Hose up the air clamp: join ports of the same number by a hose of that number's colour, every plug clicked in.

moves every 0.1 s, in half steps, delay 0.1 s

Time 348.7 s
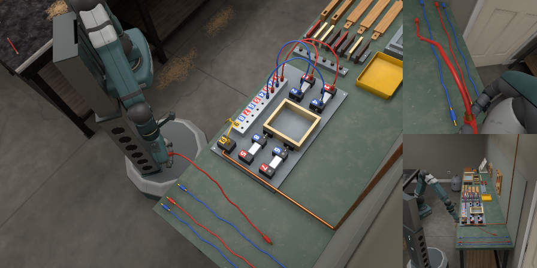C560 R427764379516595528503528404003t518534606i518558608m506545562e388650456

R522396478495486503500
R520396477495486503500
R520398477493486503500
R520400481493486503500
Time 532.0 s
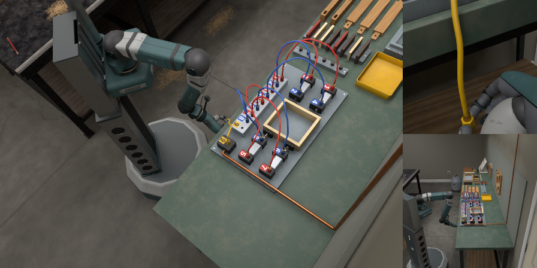C560 R474851454569564534526523406003t518533607i518558608m506544569e456730451

R495476505499498504500t502522486m500500497
R490452510498494510500i505479486m500500497
R485428514501492518500t501523485m500500497
R483414515503490527500
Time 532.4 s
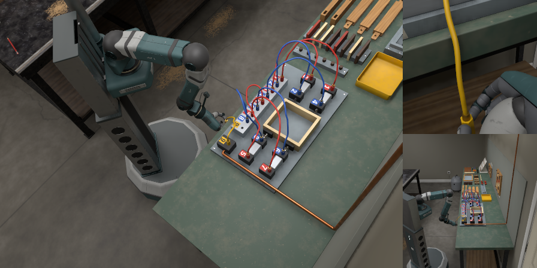C560 R472841456563569537527525407003t520533607i518557608m506544565e455717452

R488410512505490531500
R493412507504488533500t501523484m500501499
R500408502502484535500
R505400495500482533500
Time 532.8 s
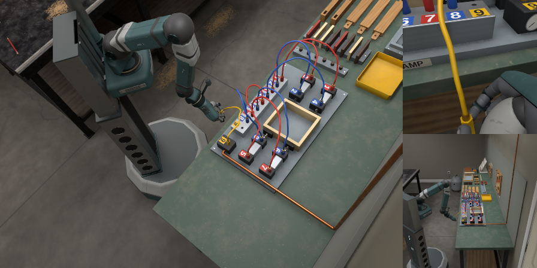C560 R469822457541581543528534410003t520533607i518557608m506545563e444684457

R510394490496480524500
R513390484493478517500
R516392478488480508500
R519396475486482500500
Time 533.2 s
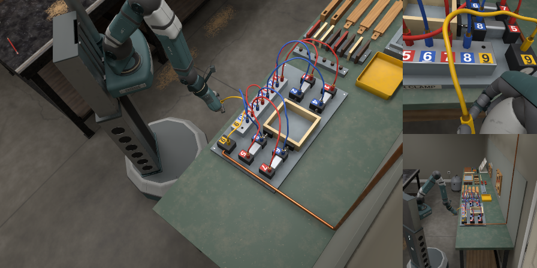C560 R470802454524587544536534413003t520533608i518557608m506545563e427665463

R529406462485488491500
R537422450484494485500
R541452442486504477500
R539480440487510471500
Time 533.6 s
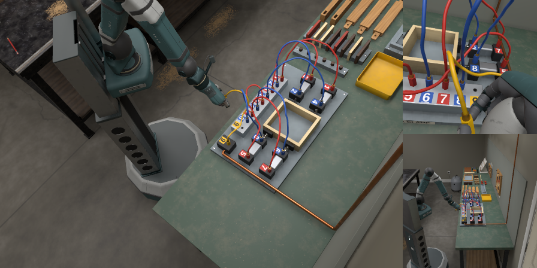C560 R477783445529589535544520413003t520533608i518557608m506545563e411654468

R537500441487512467500
R534512445488514465500
R534518445490516466500
R534520443491516468500
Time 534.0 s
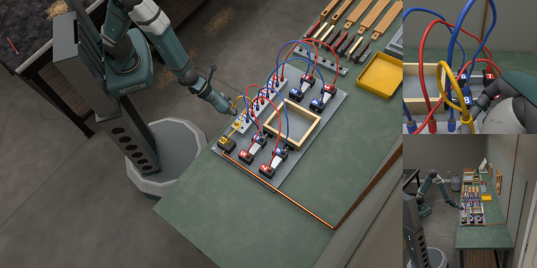C560 R487784431555580522537500407003t520533608i518557608m506545563e419660459

R529528450497514473500
R520538465502514478500
R510540479507512485500
R502538490508508491500t500523483i505480486
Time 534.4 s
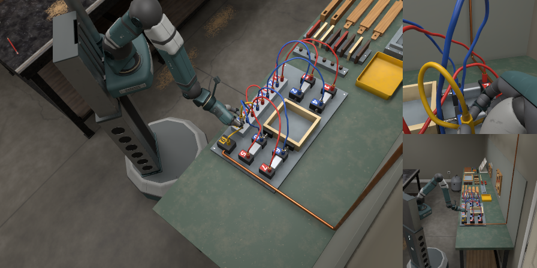C560 R492791423570570516527496404003t520533608i518557608m506545563e429672451

R498536498509508494500
R498532498509506495500t501524484i505478485
R500518498
R500506500
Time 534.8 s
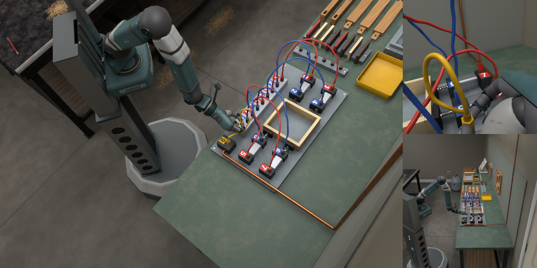C560 R492797422573567517523500403003t518533608i518557609m506545563e434677448

R498500500500500500500
hold
R500500500
hold
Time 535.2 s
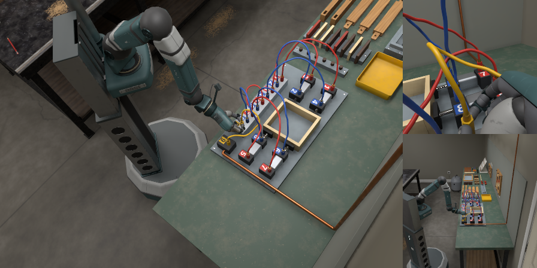C560 R492797422573567517523500403003t518533608i518557609m506545563e434677448

hold
hold
R500502500500500502500
R498506500497498504500
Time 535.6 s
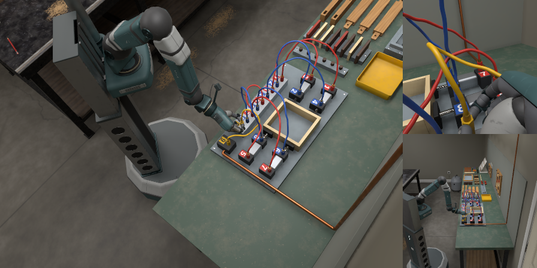C560 R492797422572567517523500403003t518533608i518557609m506545563e434677448

R498510500
R500512500
R500512500
R500514500
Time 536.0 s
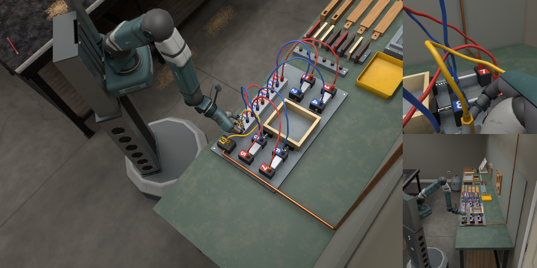C560 R492800422571568517524499403003t518533607i518557609m506545563e435679447

R500516500
R500518502
R500514502
hold
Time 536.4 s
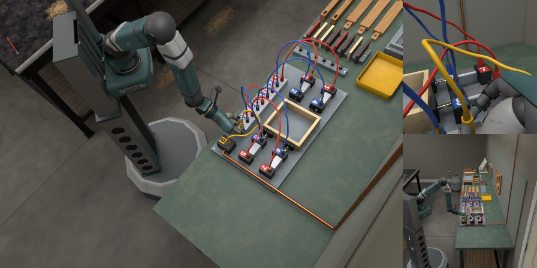C560 R492801422572568517524498403003t519533607i518557609m506545563e436681447

hold
hold
hold
hold
R500502502t500521487i504480486
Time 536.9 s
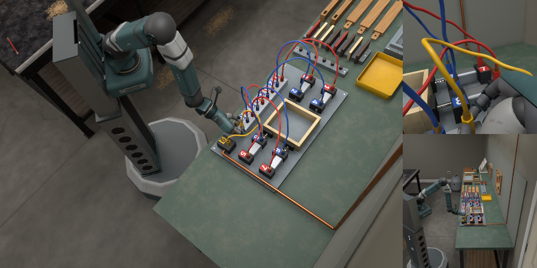C560 R492802422572568517524498403003t520533607i518557609m506545563e436681447

R502498502t500509495i502491495
R502490502502502498500t500499500i500501500
R502480502t500497500i499503500
R500476502502502498500t501495501i499505500
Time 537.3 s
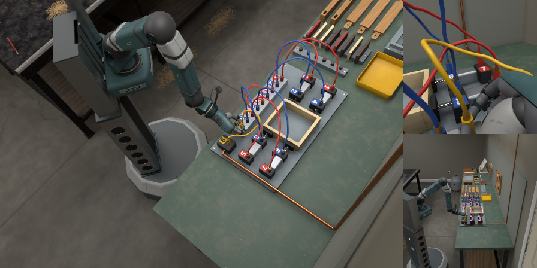C560 R492800422572567517523500403004t519533607i519558609m506545563e435680447

R499480504t500494500i499507499m500499504
Rt499497499i499505499m500498507
R500498500500500500500t498501499m500498508
R500500500i500500499m500500506
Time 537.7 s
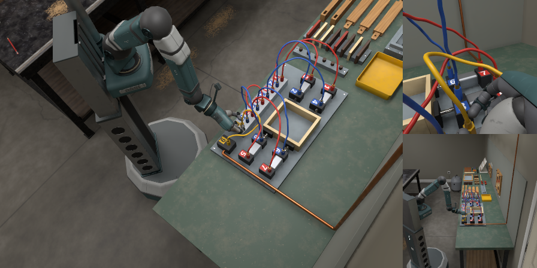C560 R492797423572567517523500403012t519527607i517565608m506543568e434677448

Rm500501504
Rt500505500i501495500m500501503
R502498500
R504498501i500495500
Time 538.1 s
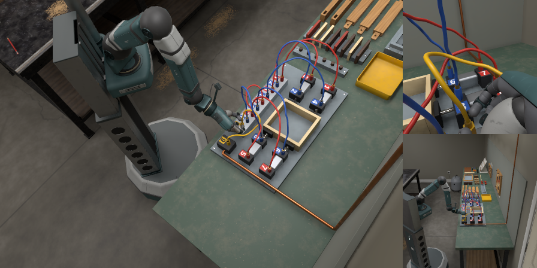C560 R492797423572567517523500403007t518531607i518563608m506544573e434677449

R502498500i500495500
Rt500502500i501495500
Ri501495500
Rt500503500i501495500
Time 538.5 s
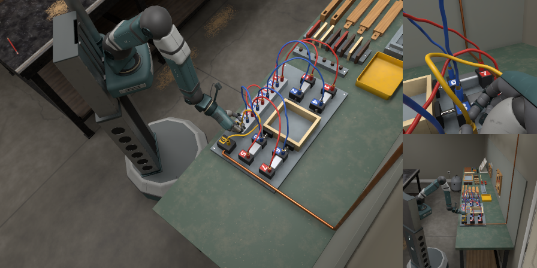C560 R493797423572567517523500403002t518534607i518557608m507544574e434677449

Rt500501498i500497498
Rt501509495i502490494m500500498
R502506502t502515491i503485490m500500497
R502510502t502517490i503484489
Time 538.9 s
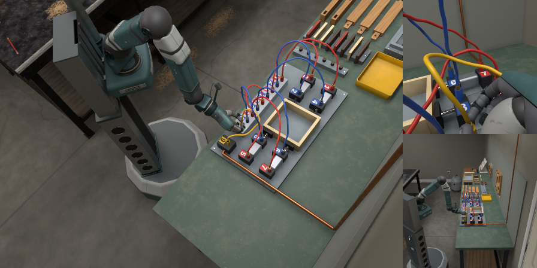C560 R493797423572567517523500403000t518535606i520554608m507544573e434677449

R500518502t501515492i501486491m500500497
R499528504500498502500t502516491i503484490m500500497
R497534504m500500497
R495538505i503485491m500500497
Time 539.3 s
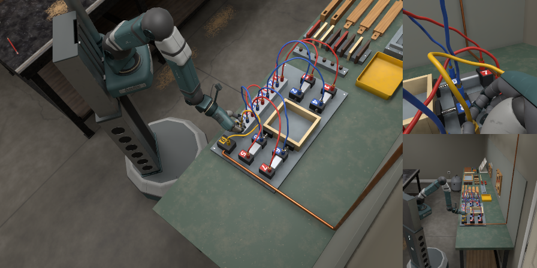C560 R493799423573566517524499403000t518537604i519554607m507544569e436680448

R495532505t502515493m500500497
hold
R495530507t501514494m500500497
hold
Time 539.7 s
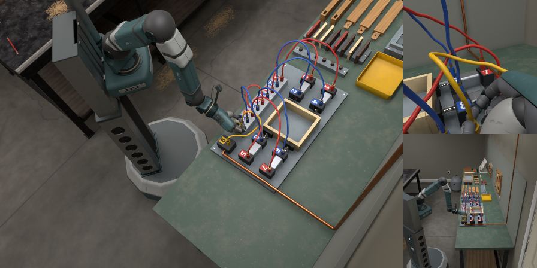C560 R493799423573566517524498403000t519537603i519554605m507544565e436680447

R495528507t501514495i503486493m500500498
R497516504502500500500t500506502i501494500m500500501
R498502502500500500500t496488511i497514509m500500506
R482494497500502500500t498475512i497526509m500500509
R467488494500506500500t498473509i496532508m500499508
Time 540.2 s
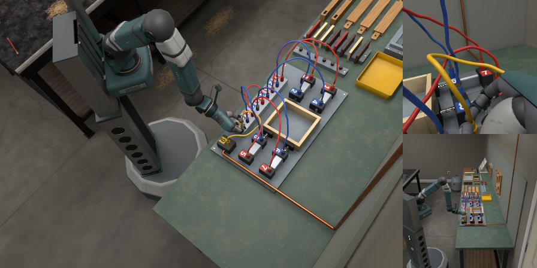C560 R492798423573567516524498403003t517533609i519558610m507544568e435680448

R452468494501506508500t498480503m500500505
R441452498503502519500t498492500i499509501
R439448501503500527500
R442448504507496532500
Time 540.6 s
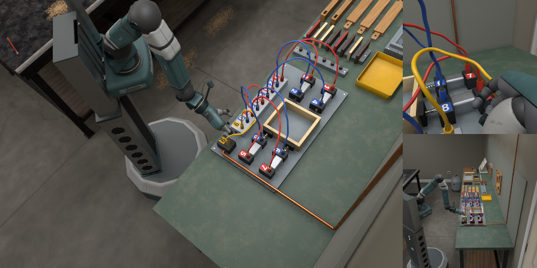C560 R479790422564575516521502402041t515509615i515585616m507544574e422666451

R449448503508496534500t501500500
R449448503510494534500i500499500
R447446503512494535500
R442444504512492535500
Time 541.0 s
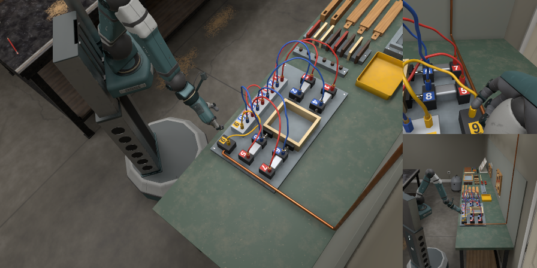C560 R467779423543587524523515404040t515509615i515584616m507544574e403652463

R436438505511492532500
R432436504509492528500
R433438502508492526500
R441444502508492522500
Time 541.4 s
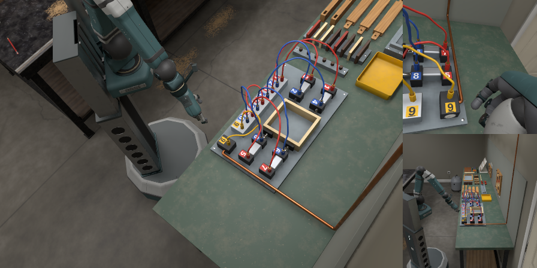C560 R452766425523592532524526407040t515509615i515584616m507544574e386646475

R455458500507494517500
R467472500506496513500
R484486499505498507500
hold
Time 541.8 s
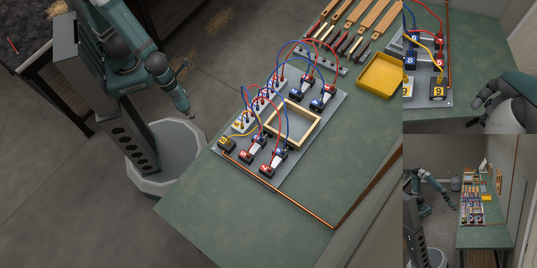C560 R444759425513592536524532408040t515509615i515584616m507544574e380645481

hold
R500500498
hold
hold
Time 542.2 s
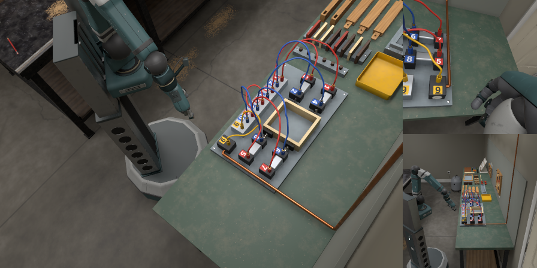C560 R444759425513592537524533409040t515509615i515584616m507544574e380645481

R500500500
hold
hold
hold
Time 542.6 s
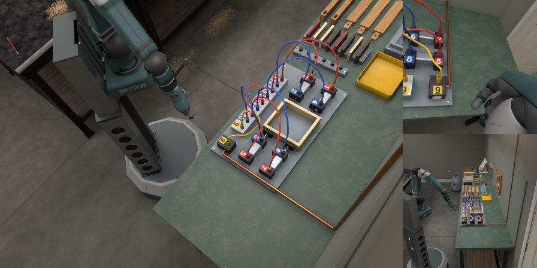C560 R444759425513592537524533409040t515509615i515584616m507544574e380645481

hold
hold
hold
hold
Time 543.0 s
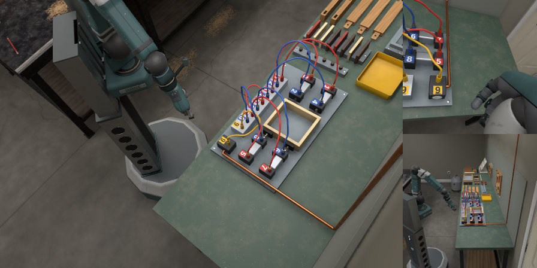C560 R444759425513592537524533409040t515509615i515584616m507544574e380645481

done
